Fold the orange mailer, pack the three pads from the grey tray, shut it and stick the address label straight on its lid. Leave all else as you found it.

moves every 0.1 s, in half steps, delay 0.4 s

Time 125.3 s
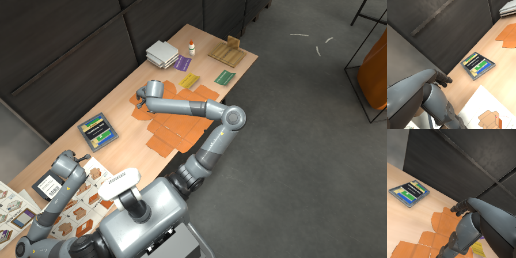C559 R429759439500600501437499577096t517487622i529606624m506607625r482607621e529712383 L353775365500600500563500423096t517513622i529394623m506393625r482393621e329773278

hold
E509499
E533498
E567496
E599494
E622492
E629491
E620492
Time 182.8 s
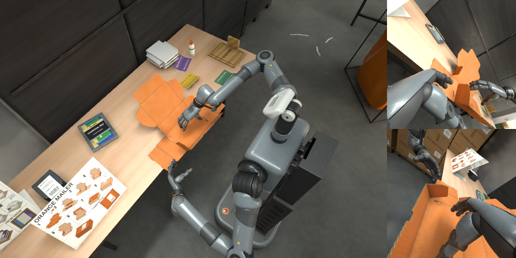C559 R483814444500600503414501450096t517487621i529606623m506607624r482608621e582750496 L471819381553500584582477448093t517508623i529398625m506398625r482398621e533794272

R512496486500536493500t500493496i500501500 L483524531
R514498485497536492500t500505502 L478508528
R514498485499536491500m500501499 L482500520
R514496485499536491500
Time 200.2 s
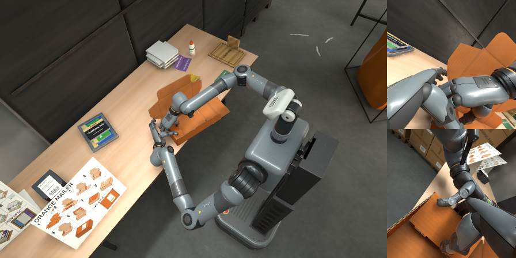C559 R454820440502599517423512438055t517511624i527582625m506582624r484582621e553760481 L449812440557527577580502440096t517533609i532373609m506372610r480374608e486799310

R497512495496500508500t500505500i500496500m500497500r500496500 Li500501501
R498510497494500509500t501505500i500496500m500497500r500496500 Lt500501499
R498508497494498512500t501505500i500497500m500496500r500496500
R498508497494498512500t501505500i500497500 Li500501501
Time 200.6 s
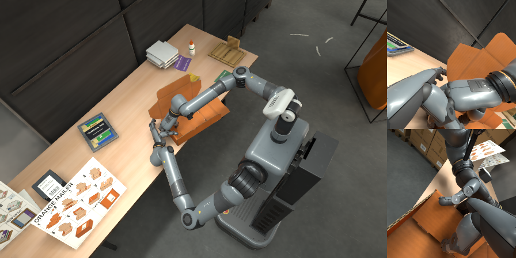C559 R453824439503598518423513438047t517515623i526578625m506580624r485577621e551761480 L449812440557527577580502440096t517533609i532373608m506372610r480373607e486799310

R498506497495500511500t500505500i500497500m500497500r500497500
R498506497495500511500t500505499i500497499m500497499r500497500
R498504497495500511500t500507499i500496499m500496500r500497500
R498504497497500509500t501507499i500496499m500496500r500497500 Li500502502
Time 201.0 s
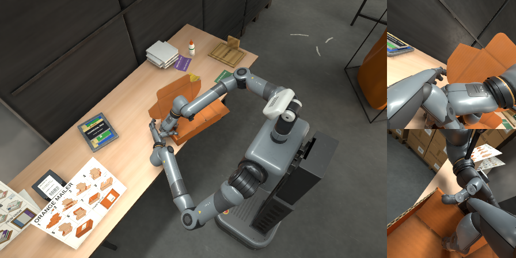C559 R452826438496599514422506437039t517519623i526574625m506576624r485572621e553764481 L449812440557527577580502440096t517533609i532373608m506372610r480373607e486799310

Rt501507499i500496500m500497500
Rt501508499i500496500m500497500r500497500
R499502498498500501500t501509498i500496499m500497499
R500500500t501509498i500495499m500496499r500497500
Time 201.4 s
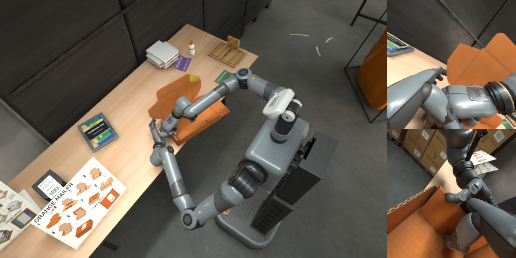C559 R451828438490599511422499437032t517523623i526570624m506573624r485569621e556767482 L449812440557527577580502440096t517533609i532373608m506372610r480373607e486799310

R500494500t501510498i500494499m500496499r500497500
R500490500
R500490500t501509498i499493499m500497500r500498500 Li500501500
R500490500t501510497i499492498m500497500r500498500 Li500499499
